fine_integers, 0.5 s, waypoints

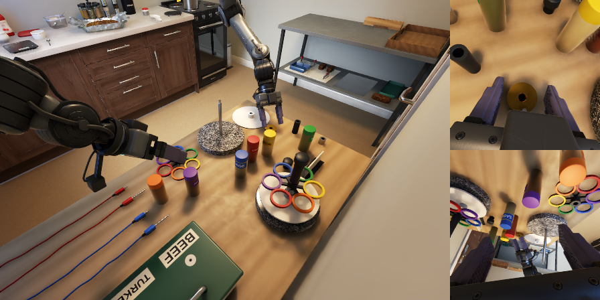R 389 -253 221, 3 64 -77, -91 -30 -28, 94. L 385 235 44, 57 -33 -75, -50 -87 0, 62. Base. Camera 738 -400 579, -50 50 -70, 71 70 -1
38943,-25317,22128,-20984,13760,4570,9400,38496,23474,4418,26889,-7216,10091,6200,0,0,0

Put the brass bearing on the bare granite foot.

38948,-25352,22137,-20984,13760,4571,9400,38494,23411,2085,26891,-7212,10077,6200,1,6,0
